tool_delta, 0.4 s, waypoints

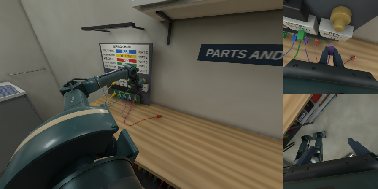R 405 198 -276, 0 100 0, 54 0 -84, 110. L -19 323 655, 23 87 44, 88 0 -47, 17. Base. Head 57 29. Camera 501, 0 48 88, 100 0 0

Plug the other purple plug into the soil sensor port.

R500500500 L519500511499500502483 B500500500
